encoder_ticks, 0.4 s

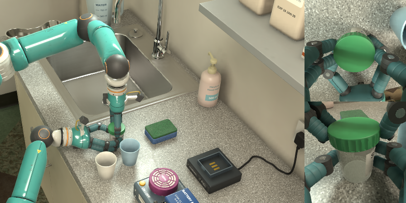R joints 70 8 -60 109 -18 -72 149, 490 209 941, 82 53 -21, 54 -84 1, 39, tips 0 -28 145, 12 29 147, -12 29 147. L joints 109 72 -68 104 -78 96 -10, 495 211 983, 1 -1 -100, 38 -93 1, 46, tips 0 32 145, 12 -31 146, -12 -32 147. Torso joints 411. Camera 859 -858 2015, -18 75 -63, 96 27 5
2848,2144,1361,3283,1840,1227,3739,39,0,-28,145,12,29,147,-12,29,147,3292,2866,1276,3231,1162,3139,1939,46,0,32,145,12,-31,146,-12,-32,147,411

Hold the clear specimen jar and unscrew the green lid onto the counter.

2845,2144,1361,3282,1837,1227,3742,24,0,-5,137,12,9,140,-12,9,141,3322,2874,1234,3231,1178,3118,2481,31,0,8,137,12,-13,142,-12,-13,142,412
